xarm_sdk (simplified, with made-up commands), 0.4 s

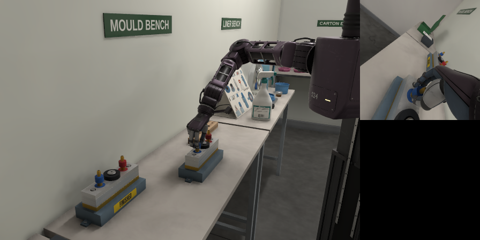R 434 -234 121, 2 -2 -100, 78 62 0, 17, tips 12 25 104, 20 52 105, 5 56 105, -9 36 47, -18 35 42. Base. Camera 703 755 559, -19 -93 -32, -98 19 0
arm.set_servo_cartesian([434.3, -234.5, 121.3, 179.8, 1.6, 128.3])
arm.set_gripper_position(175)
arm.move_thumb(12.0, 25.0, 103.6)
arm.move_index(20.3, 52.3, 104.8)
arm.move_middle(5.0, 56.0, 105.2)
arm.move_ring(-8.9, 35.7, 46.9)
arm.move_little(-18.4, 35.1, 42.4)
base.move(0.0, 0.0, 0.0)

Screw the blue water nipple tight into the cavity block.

arm.set_servo_cartesian([436.1, -234.2, 121.0, 179.9, 1.9, 86.3])
arm.set_gripper_position(21)
arm.move_thumb(14.1, 34.9, 100.7)
arm.move_index(18.3, 47.4, 102.9)
arm.move_middle(5.1, 49.1, 102.3)
arm.move_ring(-9.1, 35.9, 46.6)
arm.move_little(-18.1, 35.1, 42.4)
base.move(0.0, 0.1, 0.0)
